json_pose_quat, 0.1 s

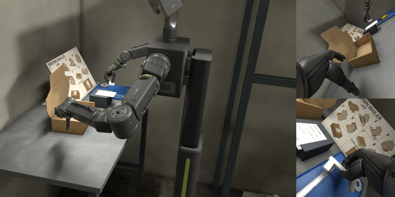R 469 -440 956, 0 -1 -100, 96 29 0, 7, tips 13 27 105, 20 47 105, 5 47 105, -8 35 48, -19 35 43. L 465 235 1003, 21 -28 -94, -57 75 -35, 81, tips 12 11 103, 20 -89 104, 6 -89 105, -9 -34 56, -18 -33 51. Base. Camera -125 1455 1699, 16 -91 -39, -98 -20 7
{"right": {"position": [0.469, -0.440, 0.956], "rotation": [0.002, 0.595, 0.804, -0.003], "gripper": 0.007, "thumb": [0.013, 0.027, 0.105], "index": [0.020, 0.047, 0.105], "middle": [0.005, 0.047, 0.105], "ring": [-0.008, 0.035, 0.048], "little": [-0.019, 0.035, 0.043]}, "left": {"position": [0.465, 0.235, 1.003], "rotation": [0.054, -0.314, 0.933, -0.167], "gripper": 0.081, "thumb": [0.012, 0.011, 0.103], "index": [0.020, -0.089, 0.104], "middle": [0.006, -0.089, 0.105], "ring": [-0.009, -0.034, 0.056], "little": [-0.018, -0.033, 0.051]}, "base": [0.000, 0.000, 0.000]}

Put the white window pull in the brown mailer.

{"right": {"position": [0.476, -0.378, 0.976], "rotation": [0.004, 0.589, 0.808, 0.000], "gripper": 0.000, "thumb": [0.014, 0.040, 0.100], "index": [0.019, 0.042, 0.103], "middle": [0.005, 0.041, 0.103], "ring": [-0.008, 0.034, 0.048], "little": [-0.018, 0.035, 0.043]}, "left": {"thumb": [0.013, 0.010, 0.104], "middle": [0.006, -0.090, 0.105]}}
